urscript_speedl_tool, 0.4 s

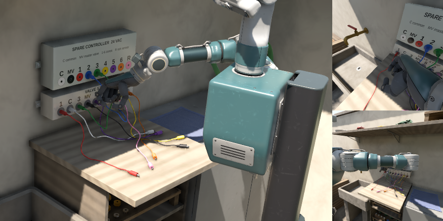R -124 687 1641, -20 88 -43, -91 0 42, 11, tips 18 28 106, 18 65 108, 6 43 74, -10 40 66, -21 39 59. Base. Camera 864, 3 38 92, 100 -9 0

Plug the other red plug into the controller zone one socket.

speedl(in_tool([0.036, -0.093, 0.120, 0.67, -0.01, -1.24]), a=5)
rq_move(227)
set_thumb([0.000, 0.000, 0.000])
set_index([0.000, 0.000, 0.000])
set_middle([0.000, 0.000, 0.000])
set_ring([0.000, 0.000, 0.000])
set_little([0.000, 0.000, 0.000])
set_base([0.000, 0.000, 0.000])
